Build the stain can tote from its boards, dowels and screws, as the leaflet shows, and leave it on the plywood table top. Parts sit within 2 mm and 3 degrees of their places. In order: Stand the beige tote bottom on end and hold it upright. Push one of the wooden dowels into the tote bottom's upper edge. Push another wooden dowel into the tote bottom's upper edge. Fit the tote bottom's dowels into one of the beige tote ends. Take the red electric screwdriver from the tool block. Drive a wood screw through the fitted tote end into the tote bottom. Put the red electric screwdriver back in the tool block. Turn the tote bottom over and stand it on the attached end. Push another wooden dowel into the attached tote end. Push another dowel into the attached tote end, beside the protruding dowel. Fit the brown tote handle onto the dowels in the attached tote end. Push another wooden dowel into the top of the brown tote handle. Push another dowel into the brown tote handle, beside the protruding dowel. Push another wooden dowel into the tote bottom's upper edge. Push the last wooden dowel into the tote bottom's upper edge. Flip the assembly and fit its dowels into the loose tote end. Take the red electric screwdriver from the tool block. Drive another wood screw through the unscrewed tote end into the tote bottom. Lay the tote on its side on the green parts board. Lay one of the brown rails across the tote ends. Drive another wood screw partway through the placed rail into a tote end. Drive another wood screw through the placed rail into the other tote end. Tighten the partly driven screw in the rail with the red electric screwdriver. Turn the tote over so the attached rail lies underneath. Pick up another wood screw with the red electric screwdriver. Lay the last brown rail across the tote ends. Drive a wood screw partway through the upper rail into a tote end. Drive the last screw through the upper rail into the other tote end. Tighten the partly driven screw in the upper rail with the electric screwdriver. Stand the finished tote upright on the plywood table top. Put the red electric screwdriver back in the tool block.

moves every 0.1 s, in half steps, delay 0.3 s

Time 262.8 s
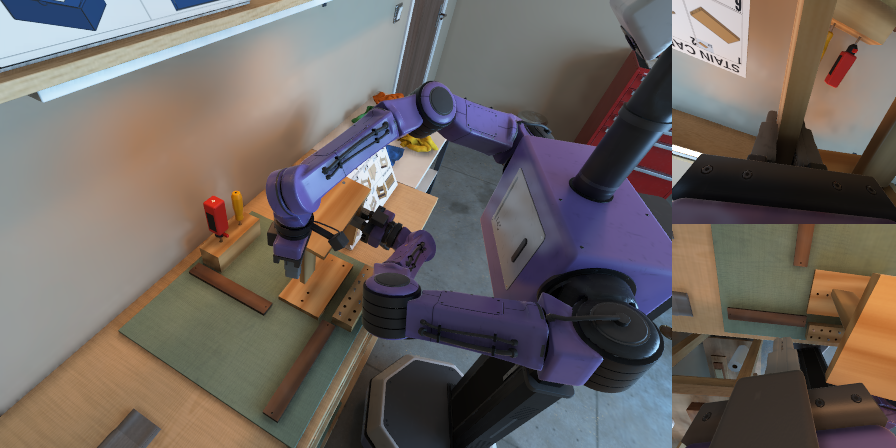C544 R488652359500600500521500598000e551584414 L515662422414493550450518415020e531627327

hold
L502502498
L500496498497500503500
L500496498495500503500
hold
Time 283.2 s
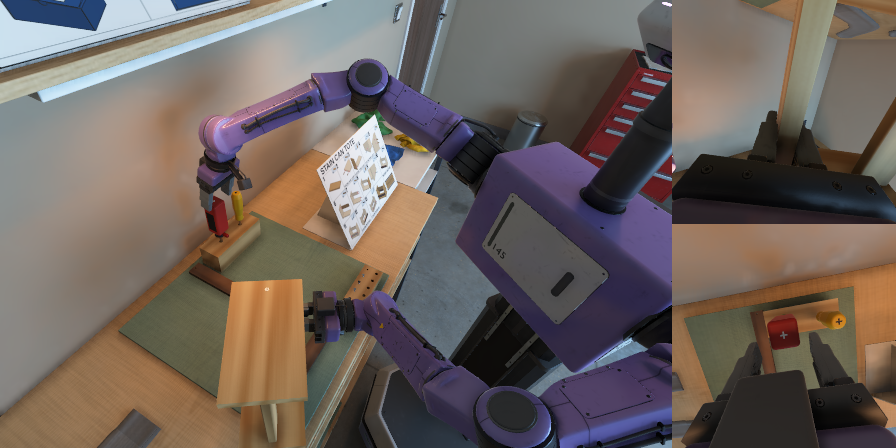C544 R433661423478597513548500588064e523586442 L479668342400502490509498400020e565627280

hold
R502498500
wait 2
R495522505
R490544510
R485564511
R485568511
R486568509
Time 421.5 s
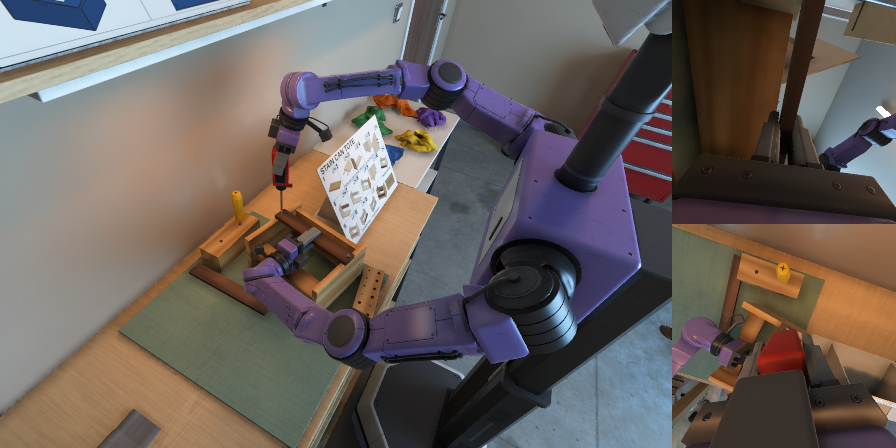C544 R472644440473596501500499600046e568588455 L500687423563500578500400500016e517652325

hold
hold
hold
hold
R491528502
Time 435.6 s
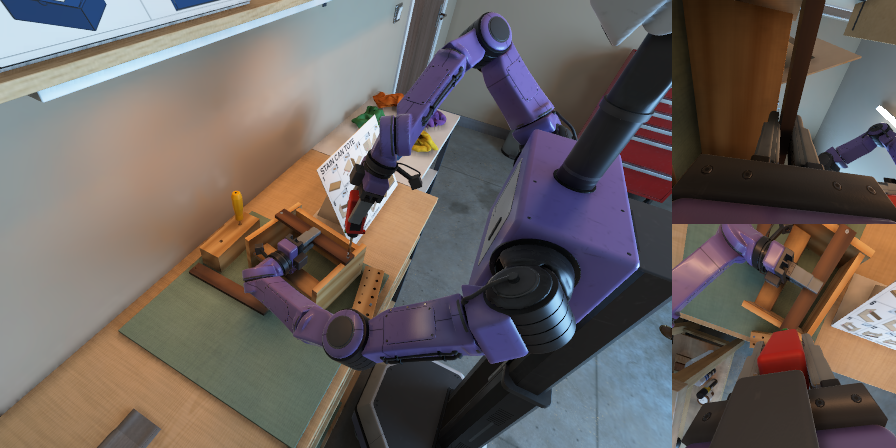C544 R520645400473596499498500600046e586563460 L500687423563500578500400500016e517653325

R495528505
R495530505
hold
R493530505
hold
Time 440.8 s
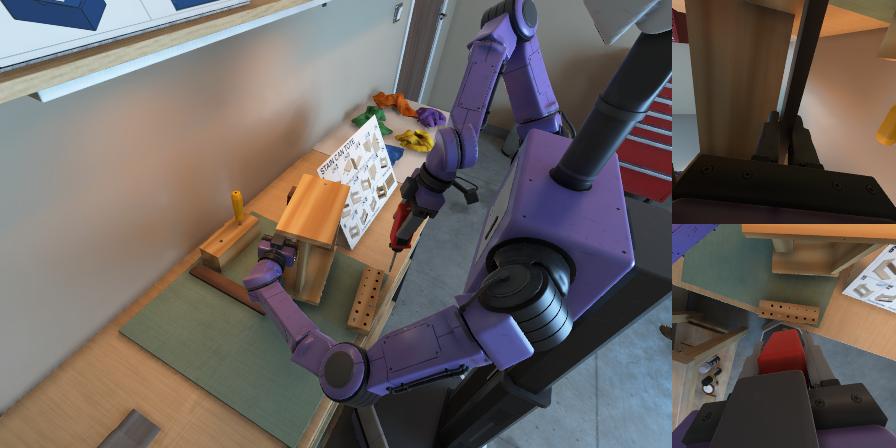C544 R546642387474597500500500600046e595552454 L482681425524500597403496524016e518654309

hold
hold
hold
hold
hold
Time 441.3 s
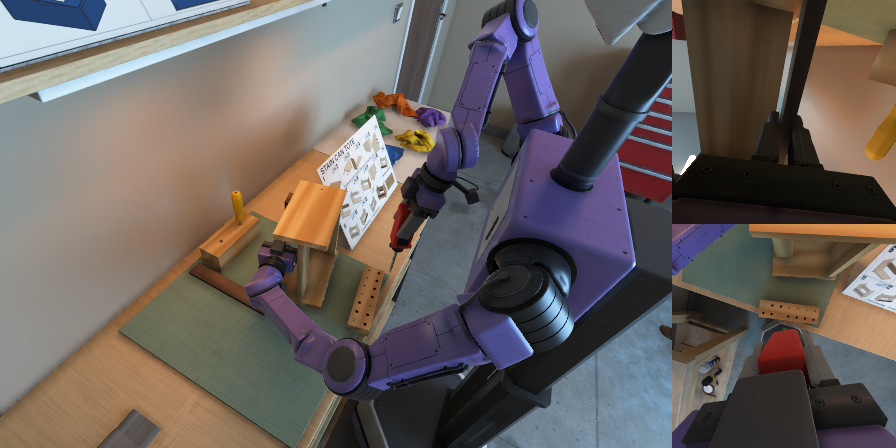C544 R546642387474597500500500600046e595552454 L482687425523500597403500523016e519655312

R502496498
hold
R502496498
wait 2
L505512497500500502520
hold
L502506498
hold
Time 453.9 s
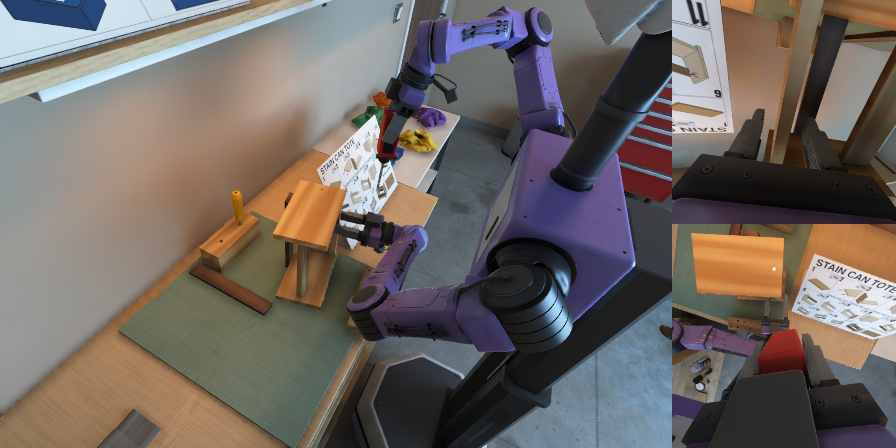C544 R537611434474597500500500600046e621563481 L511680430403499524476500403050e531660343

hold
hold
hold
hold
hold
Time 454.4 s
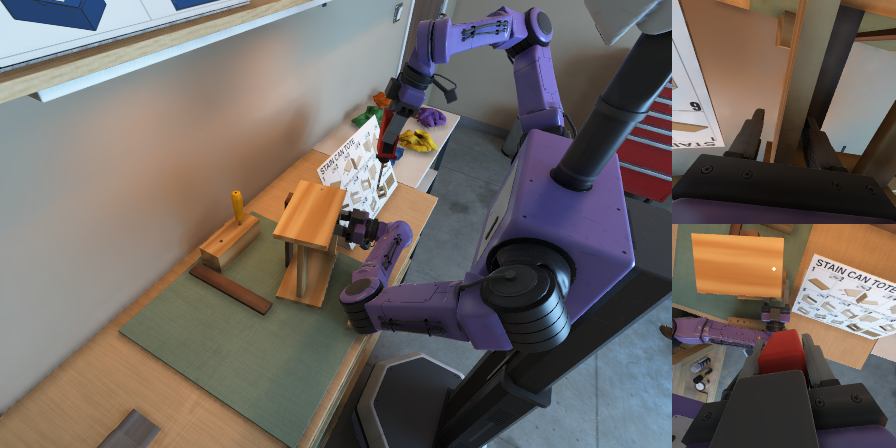C544 R537611434474597500500500600046e621563481 L502680432403500524476500403050e526655344

L502502500
hold
hold
L500500500
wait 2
L500500500500500500460
L500500500500500500460
L500500500500500500460
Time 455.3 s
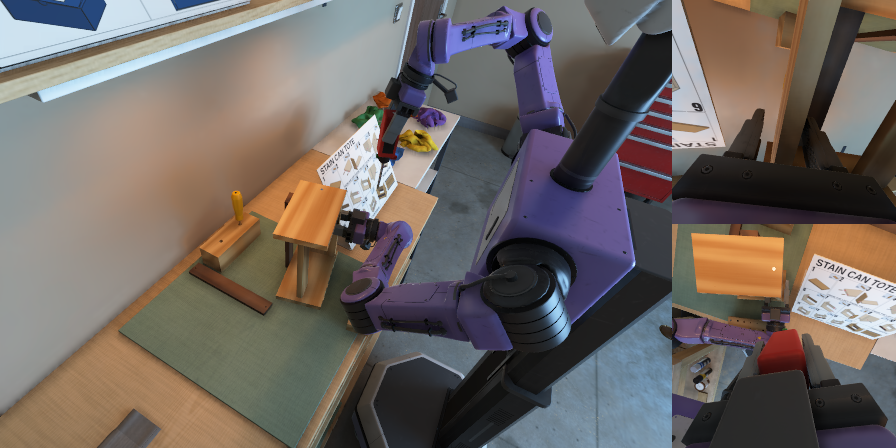C544 R537611434474597500500500600046e621563481 L503681432403500524476500403050e526655344

L500500500500500500480
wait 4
L500468500500502498500
L500440502499506494500
L497426505499518487500
L494432507495528485500
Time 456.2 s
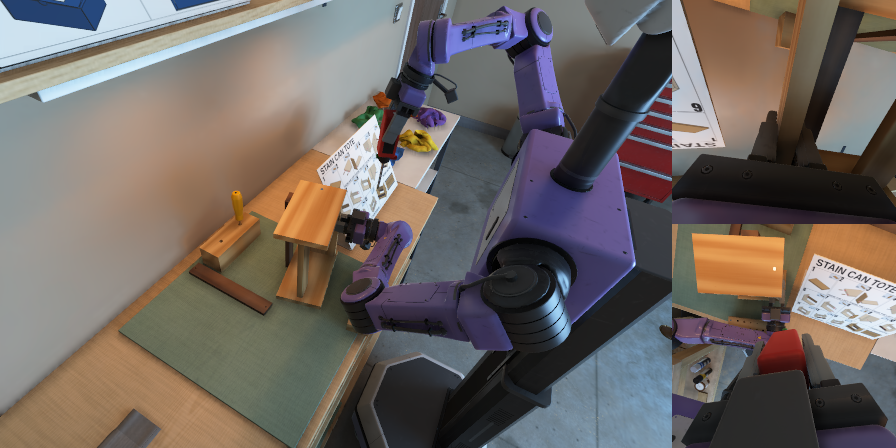C544 R537611434474597500500500600046e621563481 L502681432403500524476500403020e526655344

L492450508496536483500e454472441
L490462510494538480500
L489476512492538482500
L489480512490536481500
L492486510488534481500
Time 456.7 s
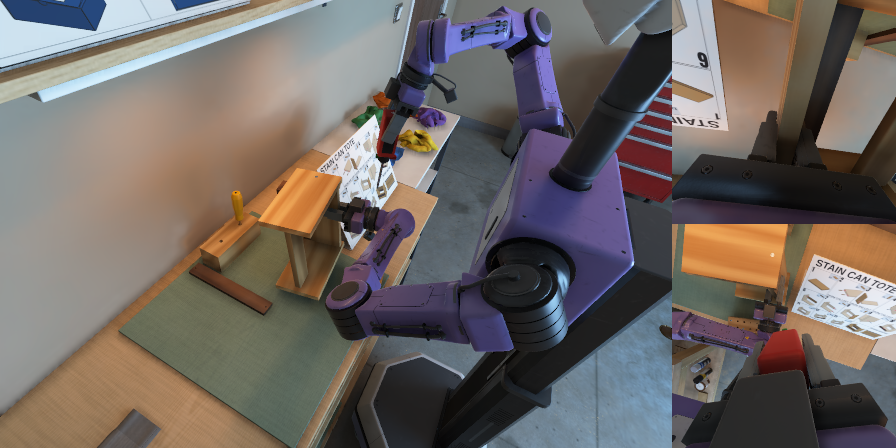C544 R537611434474597500500500600046e621563481 L502670433408512538462504408020e518650337

L494488511484534480500
L496488509481532482500
L496490507478532481500e482472471
L499492506476528480500
L499494506474524478500
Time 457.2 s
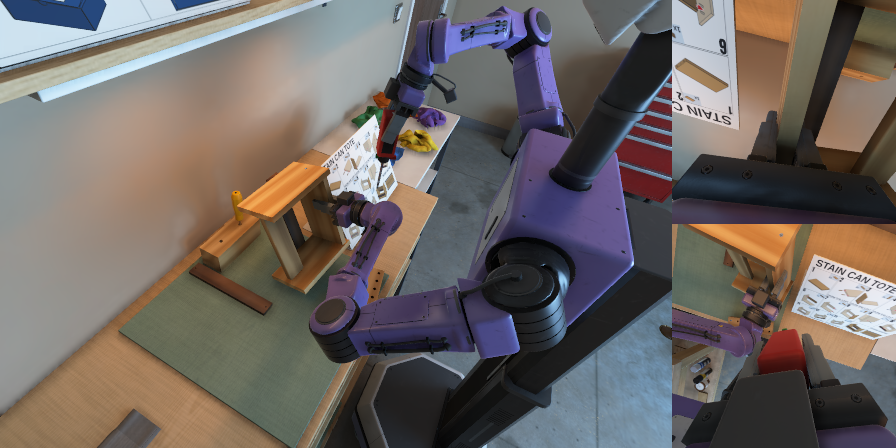C544 R537611434474597500500500600046e621563481 L499668436427531561439509421020e511644324

L501496506470520477500
L501498504468518477500
L503502503466514478500
L504508501466508478500e492470535
L504512501466504476500e497476542
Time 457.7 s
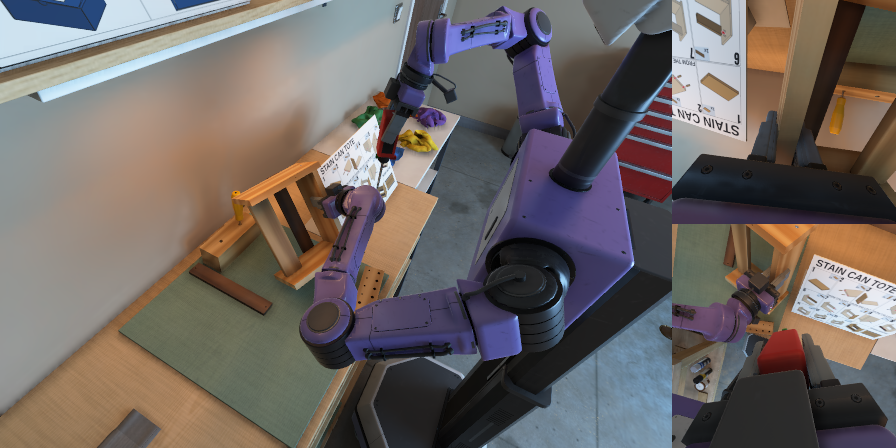C544 R537611434474597500500500600046e621563481 L499668438450556566425511434020e507638320

L504518499467500474500e500478547
L503522497466496476500
L503528497466492478500
L501532496468488479500
L501536496468486477500
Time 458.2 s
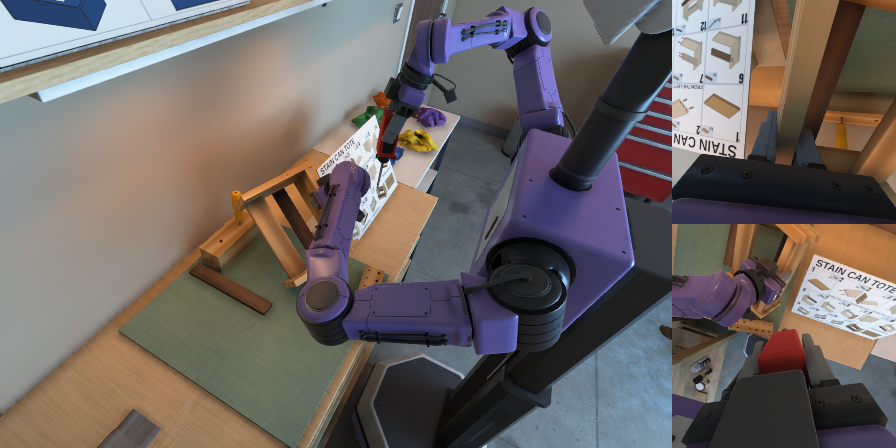C544 R537611434474597500500500600046e621562481 L499671439470580552423512438020e506631327

L499540494468484477500
L499544494469482475500
L499550494469480475500
L499554494471478475500
L499554494476482480500
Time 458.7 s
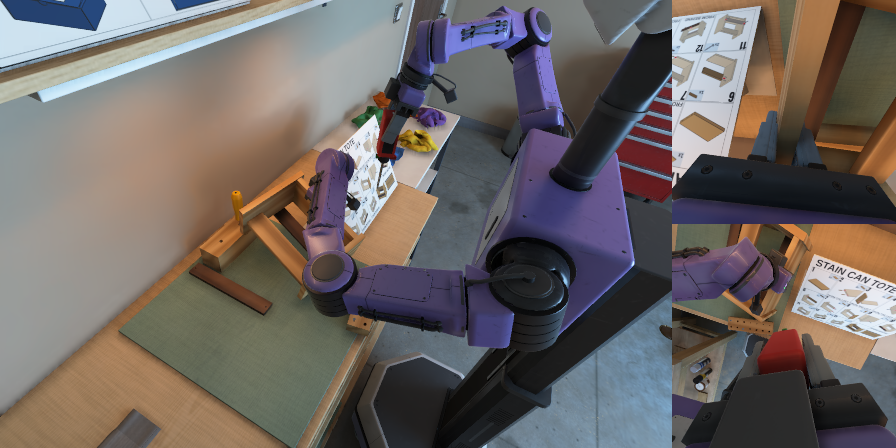C544 R537611434474597500500500600046e621562481 L499680439486594530431512429020e507628338

L501552494483486486500
L503548495490494492500
L503542495
L501526494
L501510496
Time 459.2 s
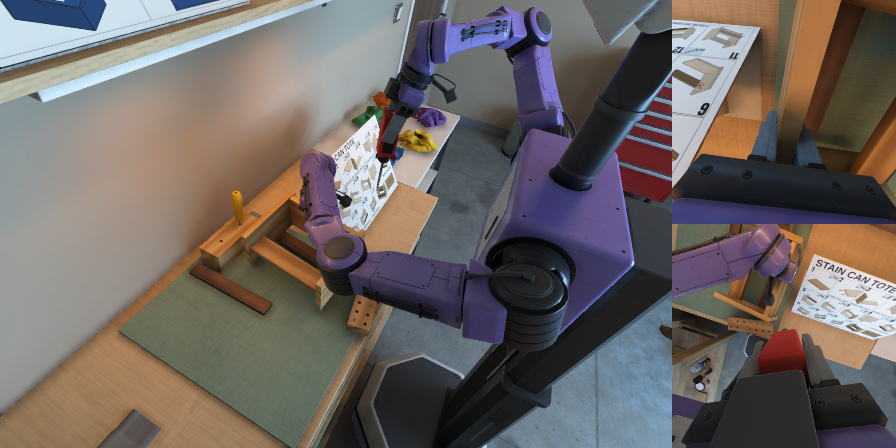C544 R537612434474597500500500600046e621562481 L499693438502599512444511418020e513630349

L500502498498500500500
hold
hold
L501508496501500494520
hold
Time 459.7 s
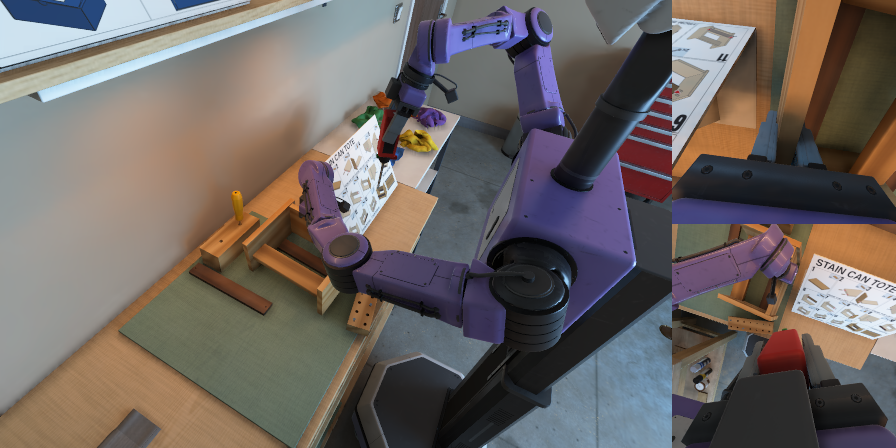C544 R537611434474597500500500600046e621562481 L499699438503600509445509417020e515632352

L500506498
hold
R501500494 L502494500
R497516469500496500500 L500472498
R491534439500494500500 L499446496e486482487
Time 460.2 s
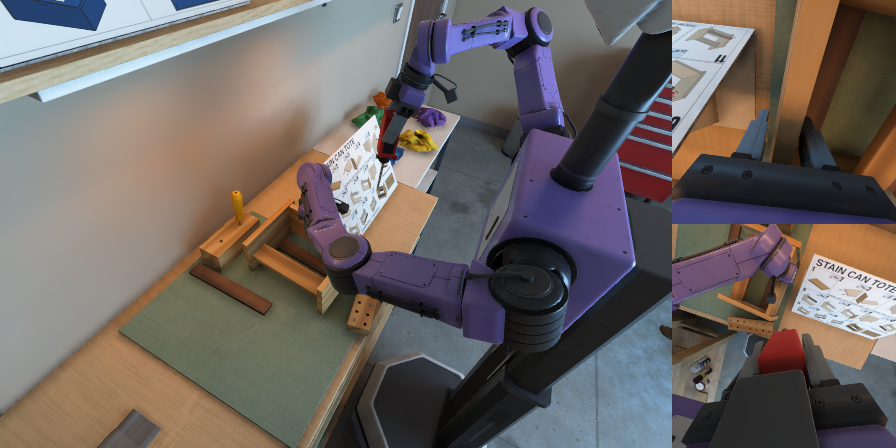C544 R537611434474597500500500600046e621563481 L499700437505599509445511417040e515632351

R483552408500490500500 L495428493e482474488
R481562391500490500500 L494424490500498500500
R480570383500490500500e415484451 L494428490498494500500
R481572381500492500500e410488442 L496434491498486500500
R482572384498492500500e408492435 L494448490498474498500
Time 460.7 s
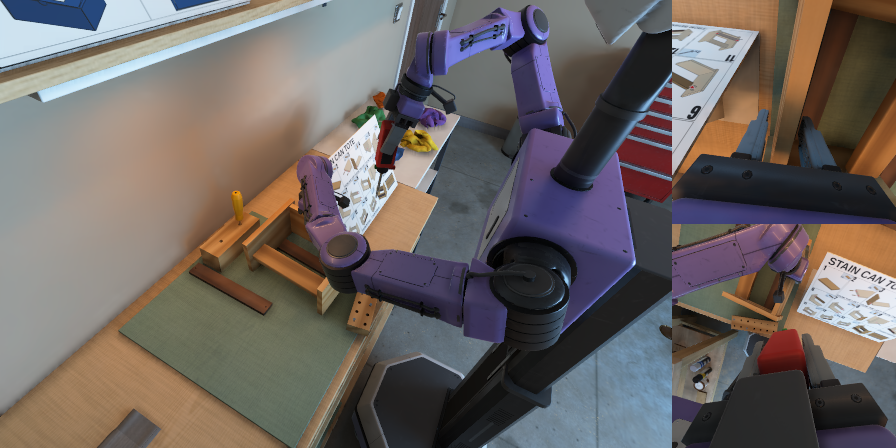C544 R536616426474597499497500600046e615561478 L499693437505599510445511417040e513630350

R482572384498492500500e409498427 L490464488498464498500
R482572384498492502500e410504423 L483478482498456498500
R480576383500492502500 L484486480498454498500
R481578387500492502500 L480492477498452498500
R483582392498490500500 L480496477498454498500
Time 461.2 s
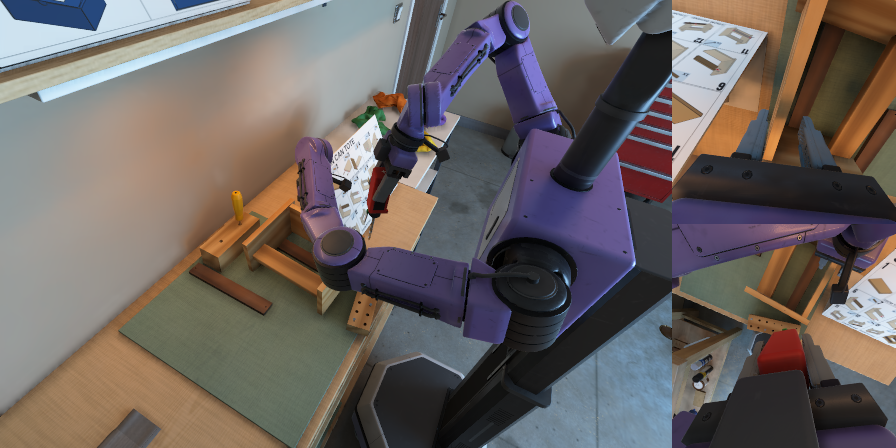C544 R531632401475597498491500600046e596558465 L497680435505599509457511410040e510624347

R485590400498490500500e426538414 L478498477498454498500
R487598411498492500500e432548420 L478500477500454498500
R491598439500494502500e444548437 L477502475498454498500
R495590466 L477504475498454498500
R501560488 L477504473498454500500
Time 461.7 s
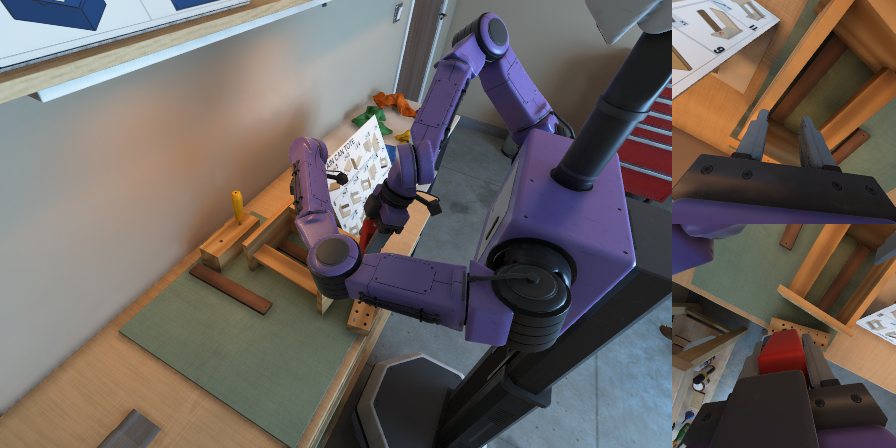C544 R527650377475597496484500599046e578562446 L493678430503599510490510401040e508624343

R502530498498498500500 L479506475498454500500
L477506475498454500500e498516479
L477508475498454498500
L475510472498452498500
L476510470498452498500
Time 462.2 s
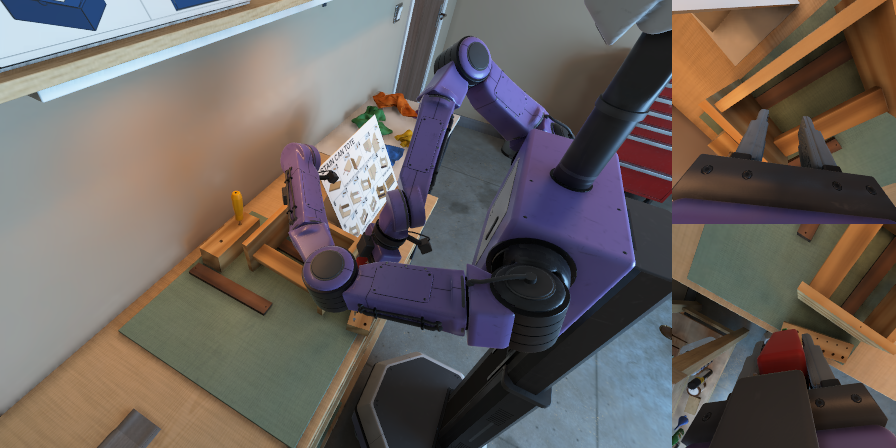C544 R526667369474597495481500598046e570569436 L488679425501600510525509404040e507626338

L475510472498454498500
L475510472498454498500
L475510472498454498500
L475512472498454500500
L475512472500454500500
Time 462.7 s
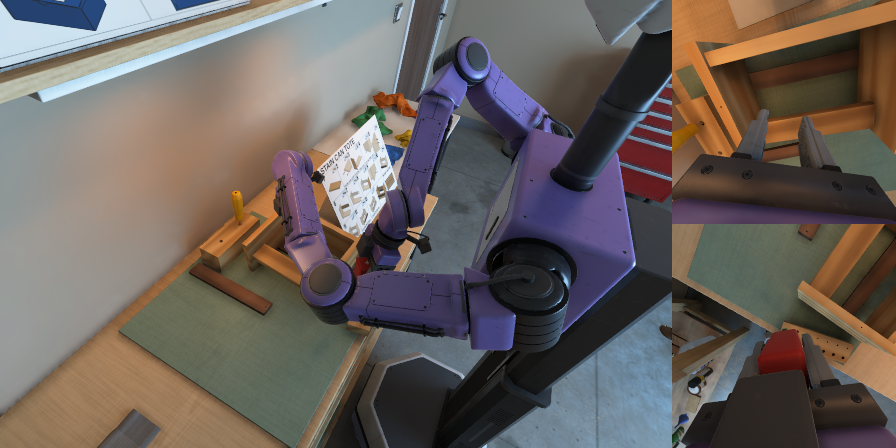C544 R526667369475597495481500598046e570569436 L482681419499600509558507419040e506629333

L475512472500454498500
L475512472500454498500
L475512472498454498500e503516486
L477514473498454498500e505518489
L477514473498454498500
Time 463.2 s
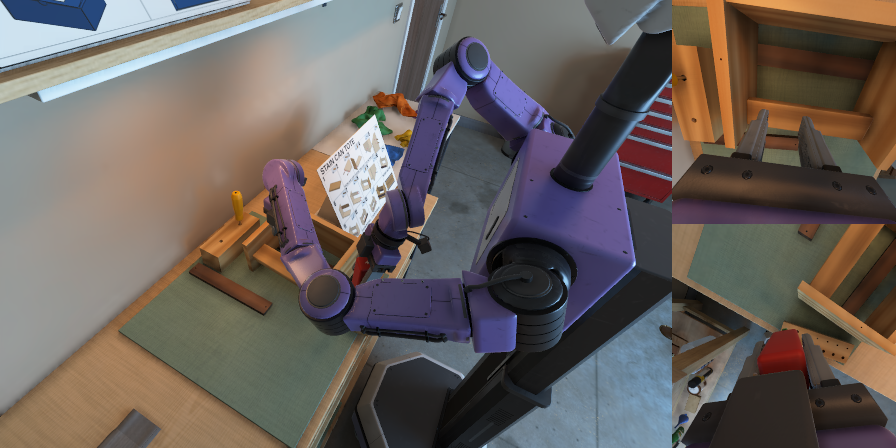C544 R526667369475597495481500598046e570569436 L477683413498600508582506444040e506632329

R502496500 L475514472498454500500
L475516472498454500500
L475516472498452498500
L475516472498452498500
L477516473498454498500
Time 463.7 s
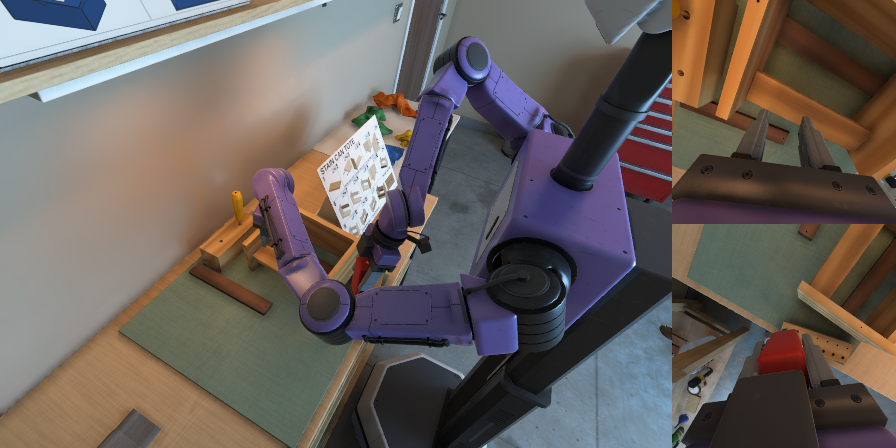C544 R526667369475597495481500598046e570569436 L472686407497600506597504475040e507635326

L477516473498454498500
L477516473498454498500
L477516473498454500500
L479518473498454500500e507518495
L477520473498454500500
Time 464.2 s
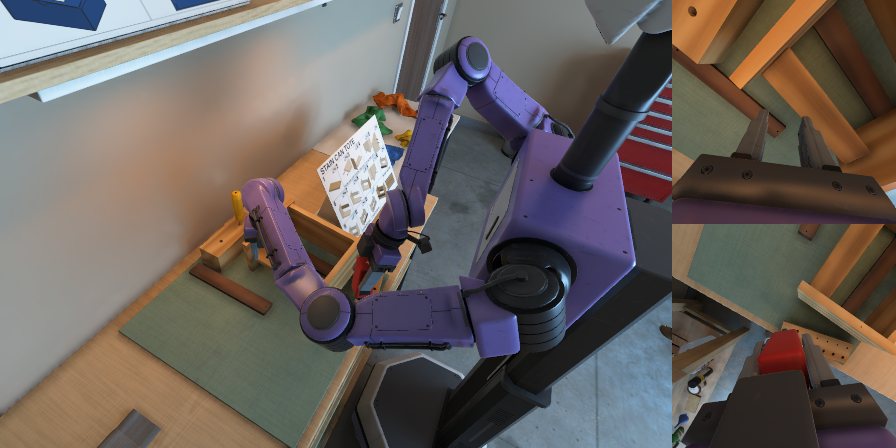C544 R526667369475597495481500598046e570569436 L466690400497600504599502511040e507637324

L479520475498454498500
L479520475498454498500
L480522477498454498500
L480524477498454498500
L482526480498454500500
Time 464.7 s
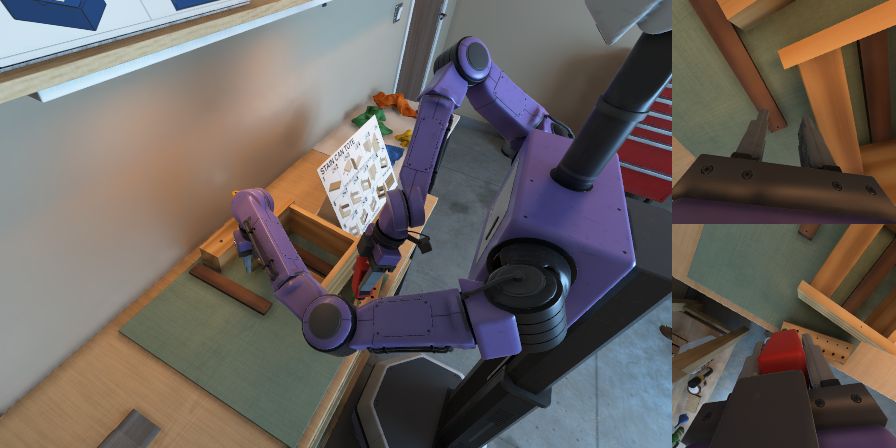C544 R526667369475597495481500598046e570569437 L461694394498600502590501544040e509639323

L484528480498454500500
L485530482498454500500
L489536485500454498500
L492548490500464498500
L497558495500474500500
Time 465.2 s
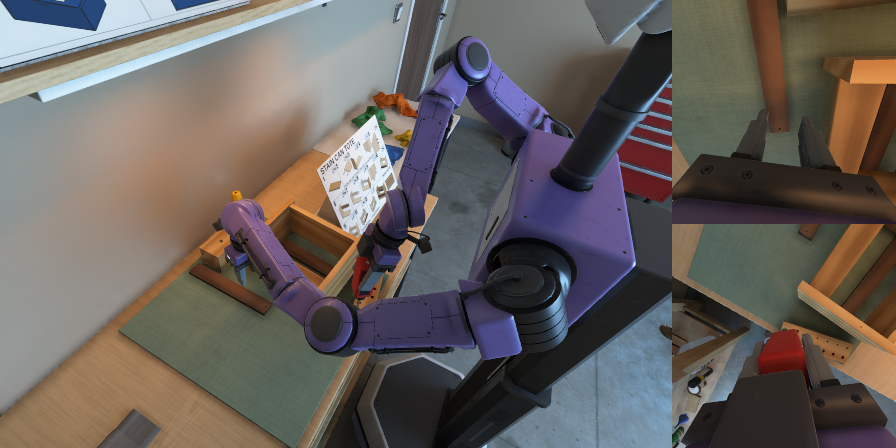C544 R526667369475597495481500598046e570569437 L457699390499600500569501573040e510641324

L500544498
L500522500
hold
hold
hold
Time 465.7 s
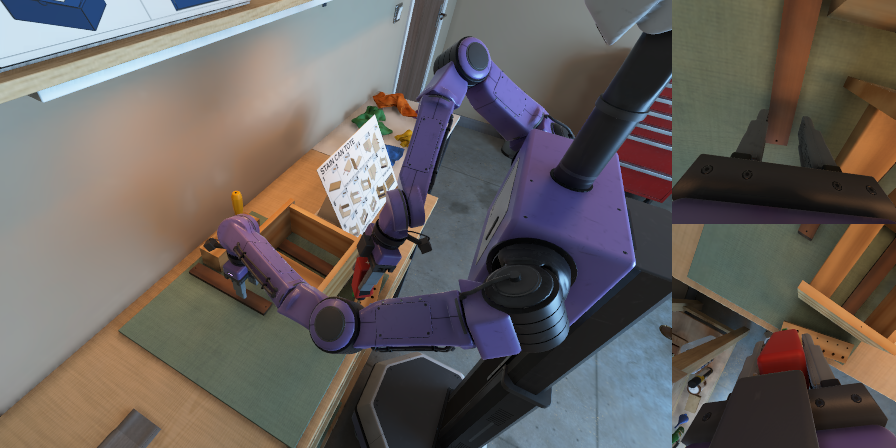C544 R526667369475597495481500598046e570569437 L455709388500600500548500587040e512645327

R500508498
R500518498
R500522498
R502518500
R502514500
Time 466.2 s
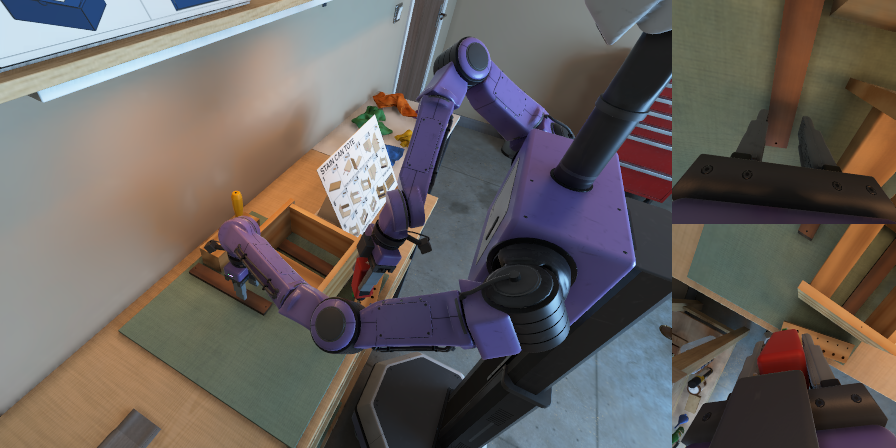C544 R526667369475597495481500598046e570569436 L455710388500600500548500588040e512645327

R502512500
hold
hold
R500502500
R500492500
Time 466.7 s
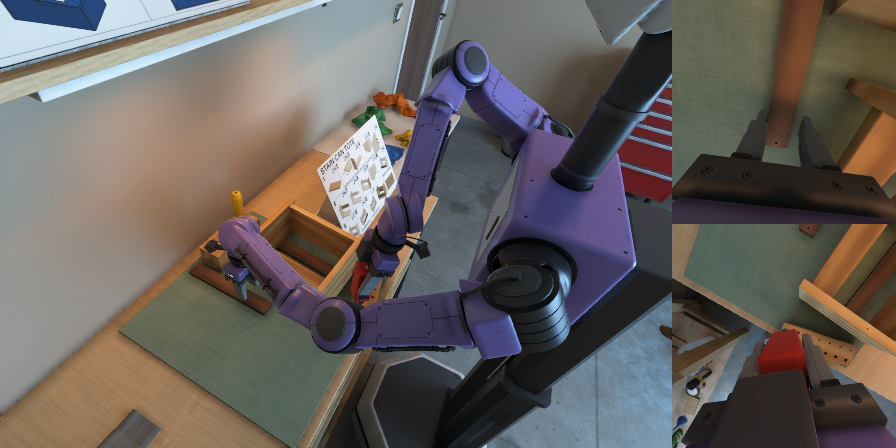C544 R526671368474596495481500598046e569571435 L455710388500600500548500588040e512645327

R500484500
R502474500
R502470500e506492510
R502466500e508490512
R500464500e508490510
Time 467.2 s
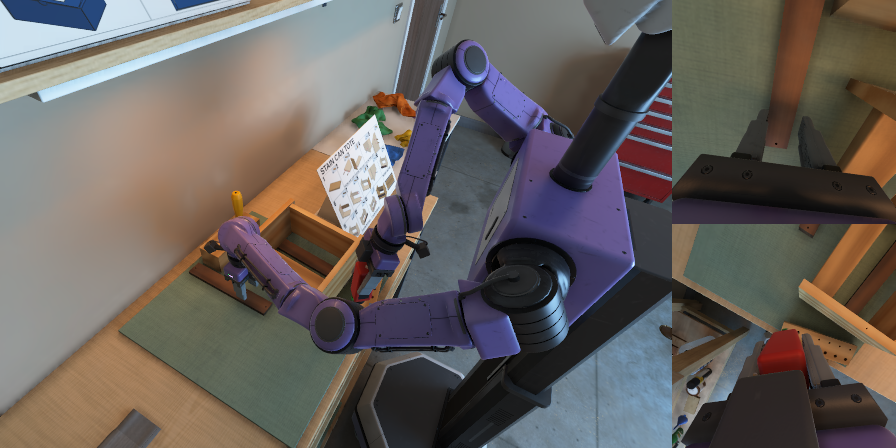C544 R526670368475597495481500598046e569570435 L455710388500600500548500588040e512645327

R500462500e510486508
R500464500e511488506
R502468500e509490506
R502478500
hold
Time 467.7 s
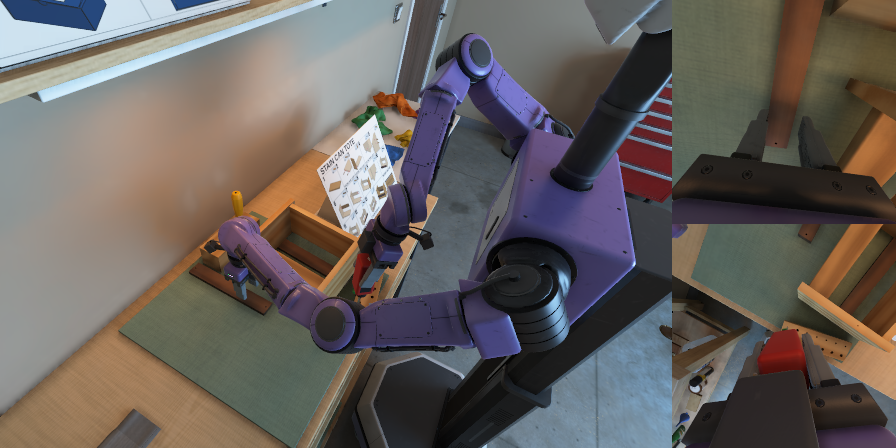C544 R526663369475597495481500598046e571568437 L455710388500600500548500588040e512645327

R500496500
hold
hold
L502500500500500500522
hold
hold
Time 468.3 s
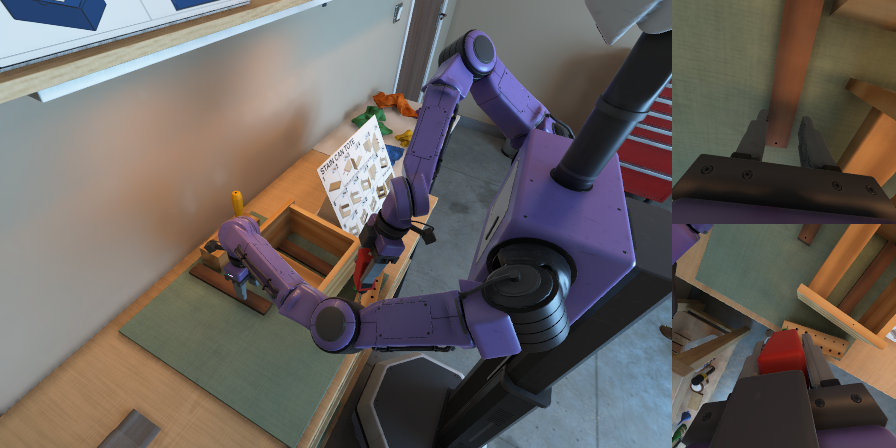C544 R526659369475597495481500598046e572566438 L455710388500600500548500588040e512645327

hold
L500502500
L498520498
L497540497
L498554498e504502517
L498552498e501498516
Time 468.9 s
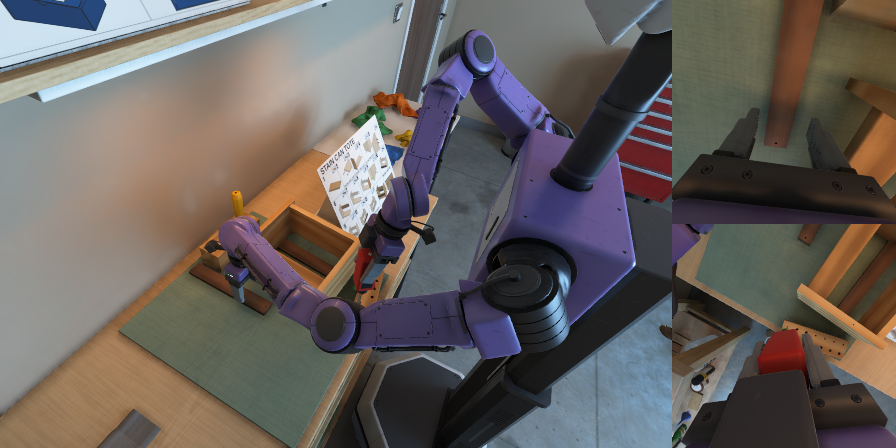C544 R526659369475597495481500598046e572566438 L455710388500600500548500588062e512645327

L500534500
hold
hold
hold
L500500500500498500460
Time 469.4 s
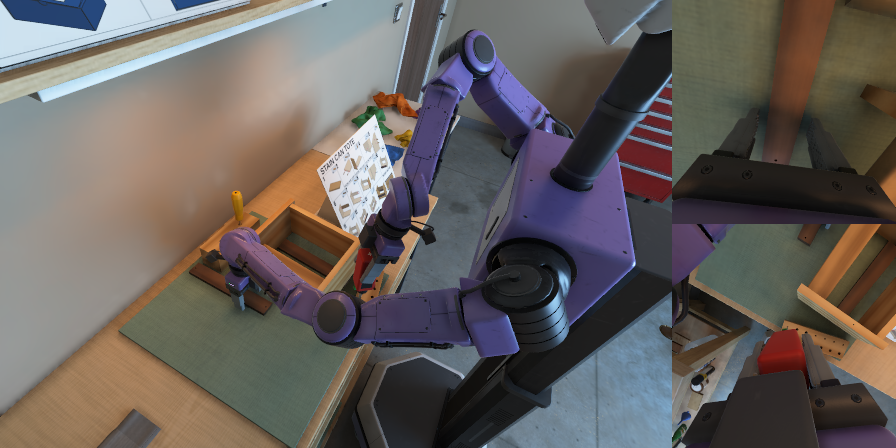C544 R526659369475597495481500598046e572567438 L455720387500600499548500588062e513645330

L500500500500498500460
L500500500500500500460
L500500500500500500490
L500498500500500500490
L500498500500500500490
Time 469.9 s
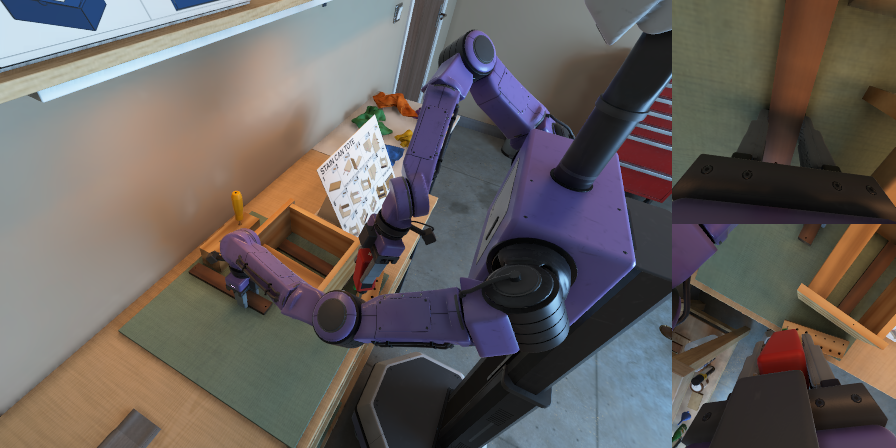C544 R526659369475597495481500598046e572567438 L455720387500600500548500588039e513645330

hold
hold
hold
hold
L502470500502500500500
L504440499506498499500
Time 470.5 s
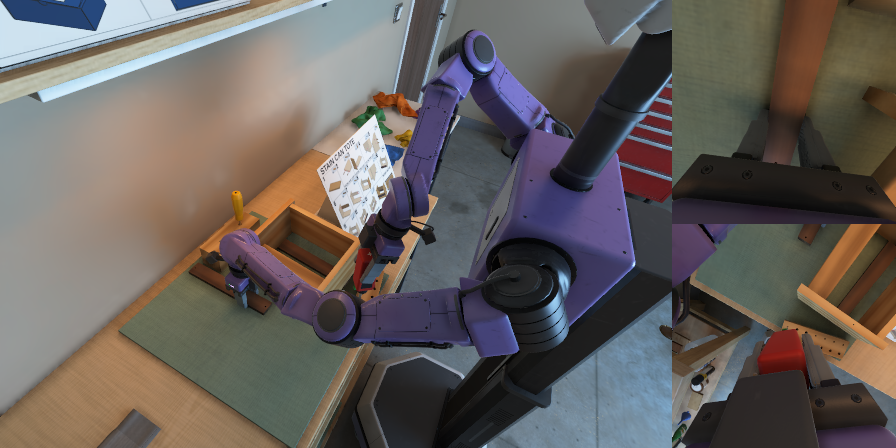C544 R526659369475597495481500598046e572567438 L455720387500600500548500588039e513645330

L513422497517494496500
L524422491528490492500
L534426487537488488500e498504395
L538428486542490487500e504498388
L544430485544490487500e506490389
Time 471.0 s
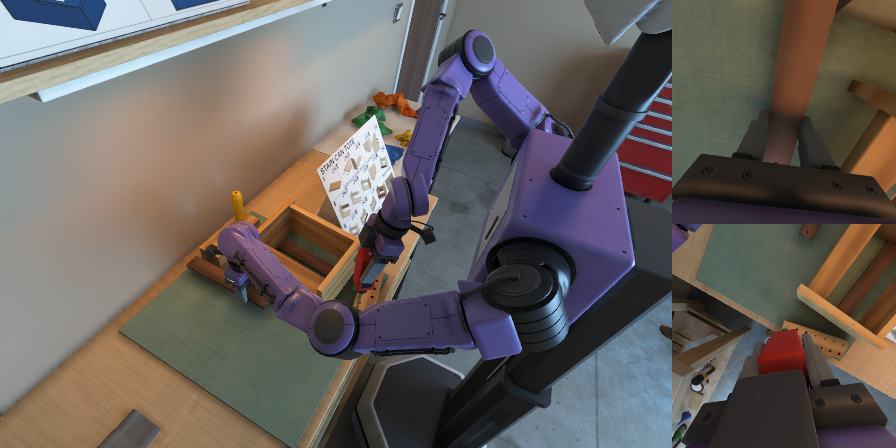C544 R526659369475597495481500598046e572567438 L456711387501600505546495589039e511644324

L548430486544492487500e513486392
L552428489544492487500e516480397
L553430491544494487500e521476404
L555430493544494485500e522472409
L557432494544496485500e525470415
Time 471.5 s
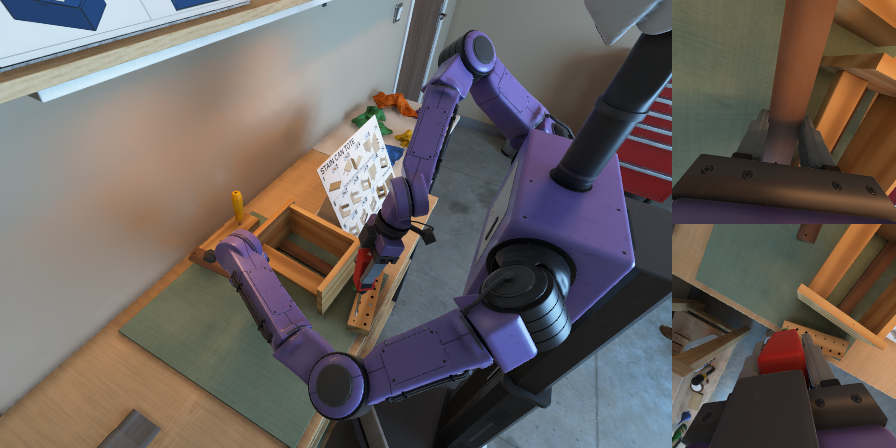C544 R526659369475597495481500598046e572567438 L465696384507593536538464585039e512644301

L556432498544496485500e525466422
L557434502544498487500e526462428
L558434506544500487500e526464438
L559436509544502487500e524466446
L559440513544504485500e521474458
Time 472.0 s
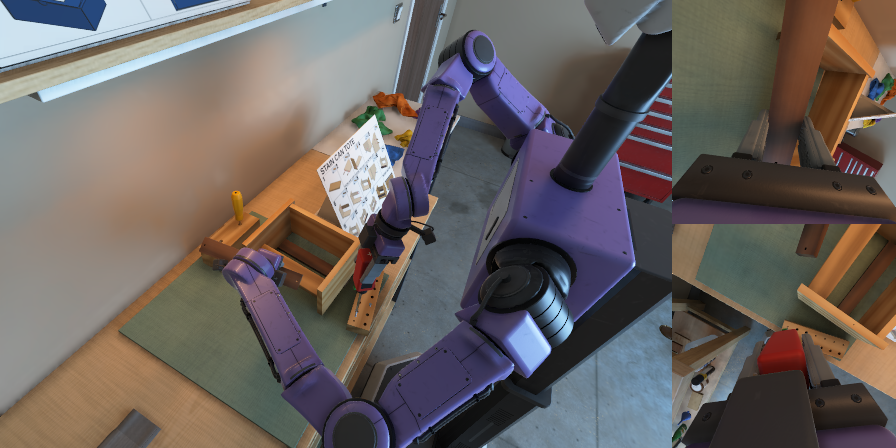C544 R526659369475597495481500598046e572567438 L476681383514576563530436571039e517638281

L558444517544504485500e520480465
L557448523544506485500e517494477
L555450528544508487500e511500488
L554456534542510487500e506514501
L553462540542512485500e499520512
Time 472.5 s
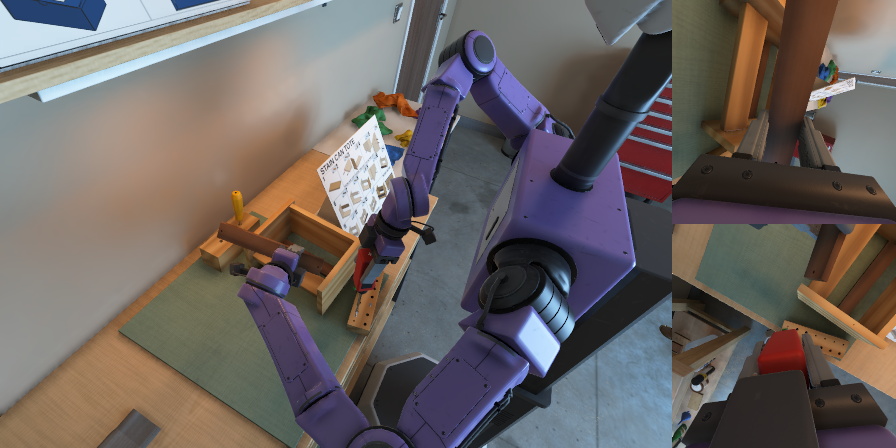C544 R526659369475597495481500598046e572567438 L489668385522551584524414546039e522631270

L549472547540516484500e494534527
L546482553536518483500
L544496563533522481500
L539514566529524478500
L530540568524528476500
